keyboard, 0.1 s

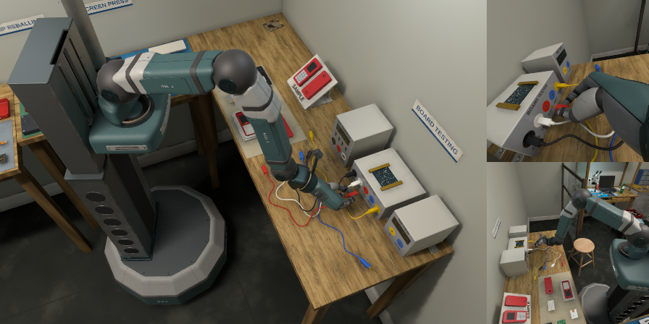R 301 1058 599, 77 52 37, 35 14 -92, 1, tips 16 36 124, 16 58 126, 7 45 62. Base. Camera 1908, -2 83 56, 100 2 0

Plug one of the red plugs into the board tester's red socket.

> d1 w1 x1
